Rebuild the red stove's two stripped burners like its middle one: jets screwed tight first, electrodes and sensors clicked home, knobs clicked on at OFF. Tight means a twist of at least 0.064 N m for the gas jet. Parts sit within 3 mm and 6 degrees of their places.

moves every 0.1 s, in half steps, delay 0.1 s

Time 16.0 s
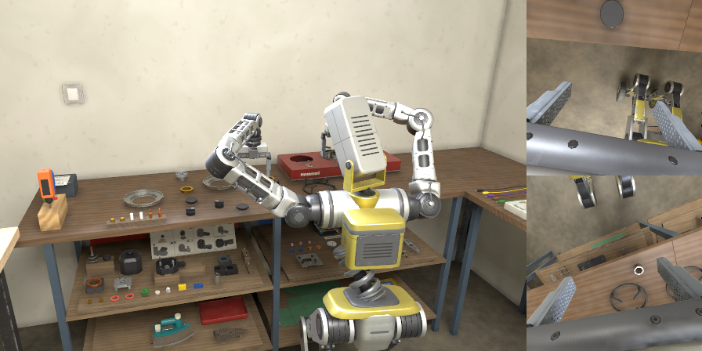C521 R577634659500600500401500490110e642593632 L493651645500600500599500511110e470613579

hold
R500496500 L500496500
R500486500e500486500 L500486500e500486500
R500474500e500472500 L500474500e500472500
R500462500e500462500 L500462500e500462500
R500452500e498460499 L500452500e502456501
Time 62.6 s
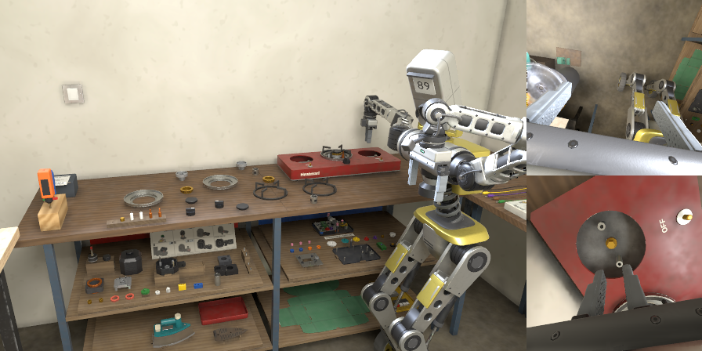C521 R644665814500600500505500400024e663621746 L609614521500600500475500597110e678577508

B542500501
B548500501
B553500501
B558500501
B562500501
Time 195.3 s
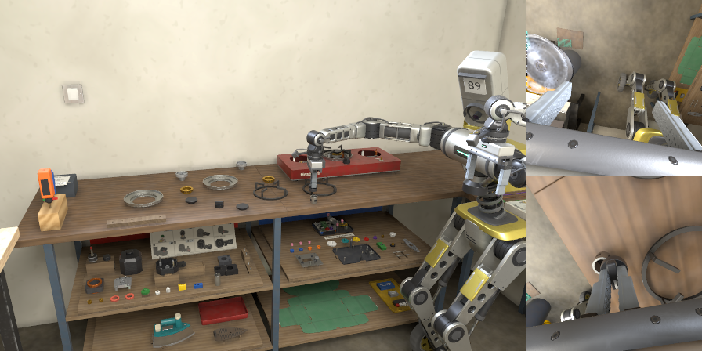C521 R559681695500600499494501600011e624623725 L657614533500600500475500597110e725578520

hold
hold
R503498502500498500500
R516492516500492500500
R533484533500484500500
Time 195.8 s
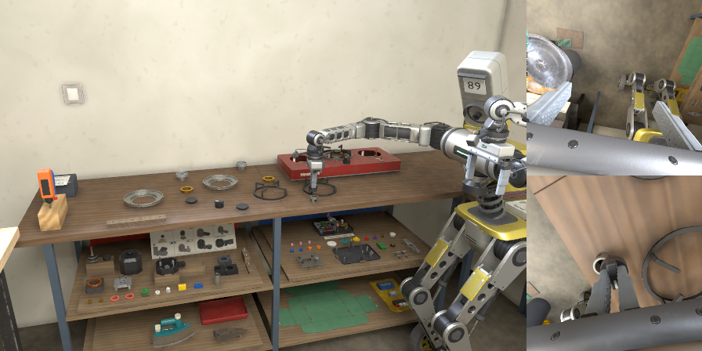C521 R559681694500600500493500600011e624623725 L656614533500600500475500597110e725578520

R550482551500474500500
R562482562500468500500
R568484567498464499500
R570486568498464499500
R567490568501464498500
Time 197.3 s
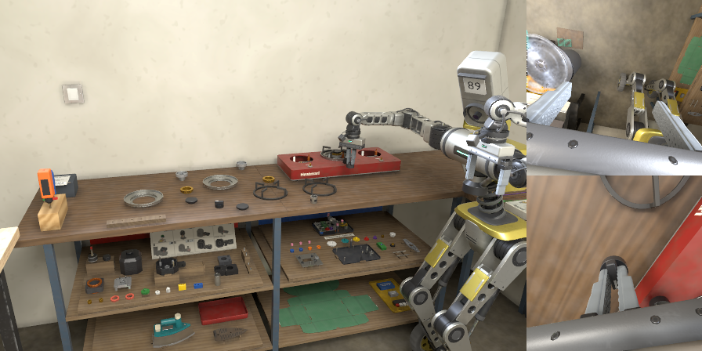C521 R610671745500600499416500554011e681621761 L656615533500600500475500597110e725578520

R567494568500464500500e573506497
R569494569500462500500e572506494
R569492569500462500500e569504492
R569492569501464498500e558502489
R568492567501464498500e554500489
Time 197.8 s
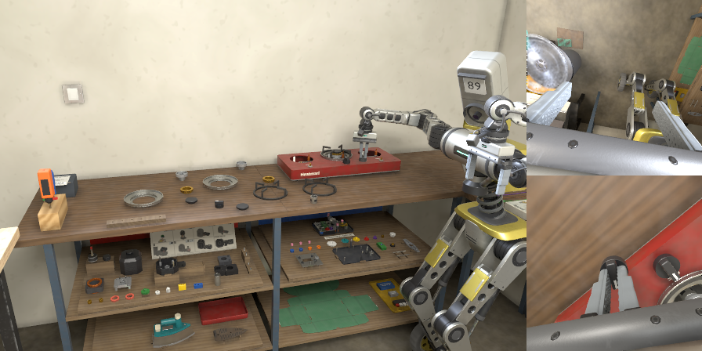C521 R629669764500600499403500522011e701623760 L656614533500600500475500597110e725577520

R568494567500462500500e551500486
R568496567500464500500e546502486
R564498566500466500500e538498487
R560502561501468498500e530500489
R548504547501474498500
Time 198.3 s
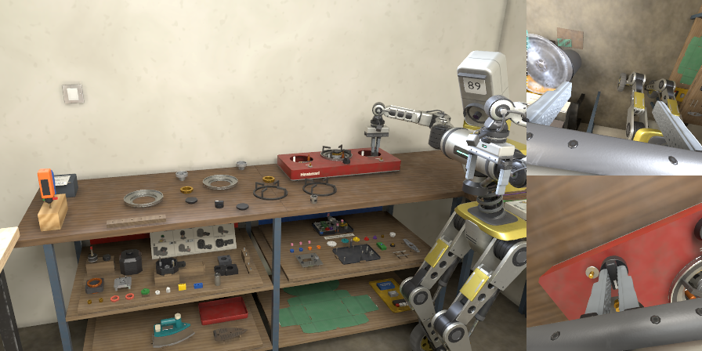C521 R648668782500600499401500489011e714623757 L656614533500600500475500597110e725578520

R533506533500480500500
R519506518
R505502506
hold
hold
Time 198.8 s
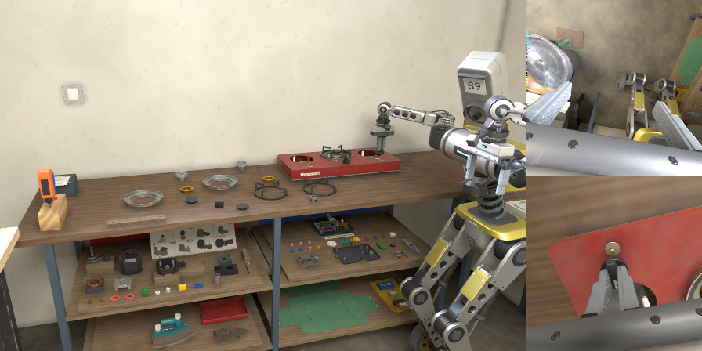C521 R656669790500600499403500475011e718623755 L656614533500600500475500597110e725578520

hold
R504506481
R507512466
R505512475
R501510491500500500500
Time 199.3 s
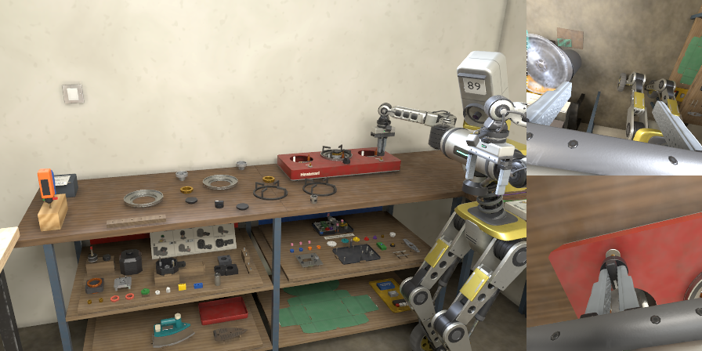C521 R657670786501600500403501475011e720623754 L656614533500600500475500597110e725578520

R500514500
R502516501
hold
R500502500
hold
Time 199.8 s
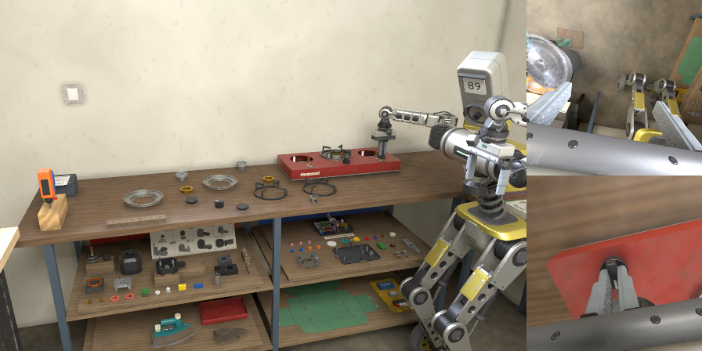C521 R657674785501600500403501475011e721624754 L656614533500600500475500597110e725578520

hold
R500512500e504510498
R500524500e501516498
R500528500e501512498
R500526500
R500528500
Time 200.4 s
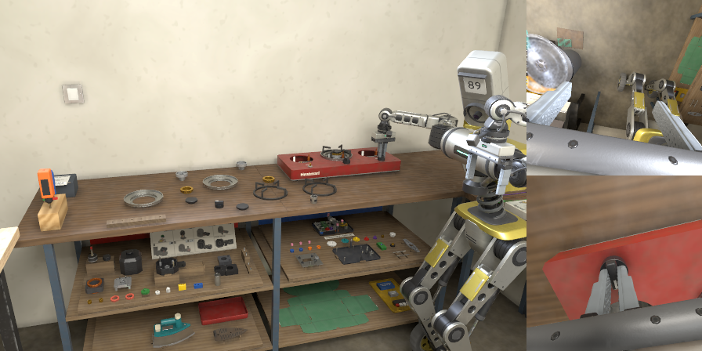C521 R657676785500600500403500475011e721626753 L656614532500600500475500597110e725577520

R500530500
hold
hold
R500514500
R500500500
R500496500
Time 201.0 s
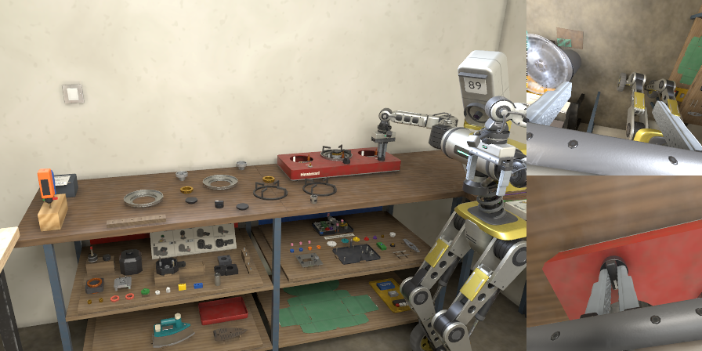C521 R657676785500600500403500475011e721626754 L656615532500600500475500597110e725577520

hold
hold
R500496500500500500513
hold
hold
hold
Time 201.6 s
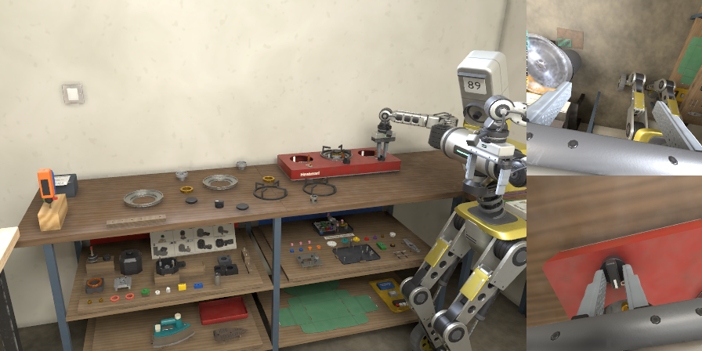C521 R657675785500600500403500475024e722625753 L656614533500600500475500597110e725577520

R498498499
R496480495
R489462488500502500524
R473466472500508500500
R456478458500514500500e475500512
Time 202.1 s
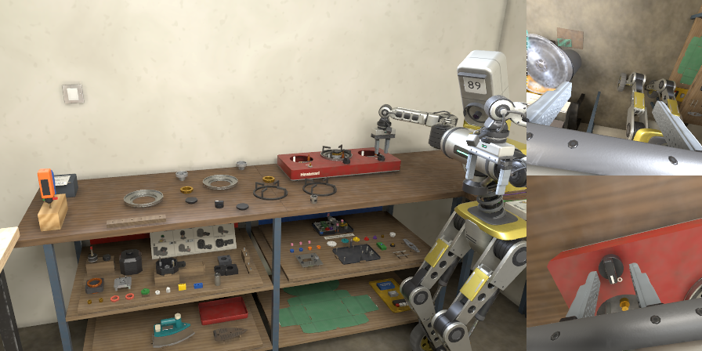C521 R655670783500600500403500476048e721624754 L656614533500600500475500597110e725577520

R440492442500518500500e465504515
R430504432500522500500e453500519
R426510427498524499500e443502519
R426512427498524499500
R426512427500522500500
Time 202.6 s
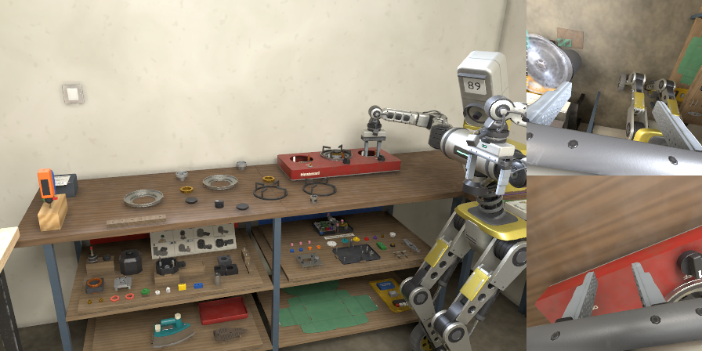C521 R637669766501600500400501495048e710624758 L656614533500600500475500597110e725577520

R429516427500522500500
R426514427499524502500
R426512427499524502476e421502506
R426512427500522500500
R428512428500522500500
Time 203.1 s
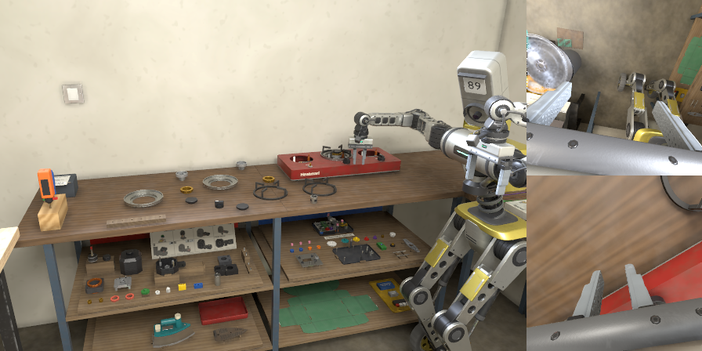C521 R617673746501600500401501517024e690622761 L656615533500600500475500597110e725577520

R428514428501524503500
R428514428501524503524
R426512427500524500500
R426512427500522500500
R426514427499522502500
